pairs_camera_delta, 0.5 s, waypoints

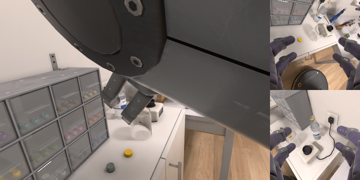R 101 -186 818, -76 61 -20, -34 -11 93, 104, tips 22 -63 176, 22 61 176, -22 61 176, -22 -61 176. L 15 -6 318, -11 34 93, 65 -68 33, 100, tips 22 64 176, 22 -56 176, -22 -56 176, -22 56 176. Camera 390, -7 -95 -32

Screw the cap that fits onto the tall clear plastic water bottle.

R: position x=-32 y=+64 z=-28 rotation rx=+2.4 ry=+3.1 rz=+10.2 grip=-10 thumb thumb_x=+0 thumb_y=+5 thumb_z=+1 index index_x=+0 index_y=-2 index_z=+0 middle middle_x=+0 middle_y=-2 middle_z=+0 ring ring_x=+0 ring_y=+2 ring_z=+0 | L: position x=-6 y=+45 z=+73 rotation rx=-12.0 ry=-13.4 rz=-33.4 grip=-33 thumb thumb_x=+0 thumb_y=-17 thumb_z=+0 index index_x=+0 index_y=+16 index_z=+0 middle middle_x=+0 middle_y=+16 middle_z=+0 ring ring_x=+0 ring_y=-16 ring_z=+0
